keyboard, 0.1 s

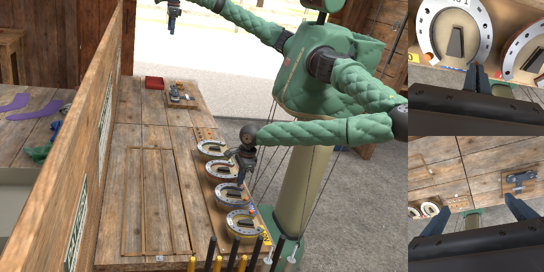R -135 294 1807, 0 100 0, -20 0 98, 110. L 256 719 1092, 0 100 0, -18 0 98, 4. Base. Camera 1664, 7 44 89, 99 -15 0

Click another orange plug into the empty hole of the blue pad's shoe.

L> z22
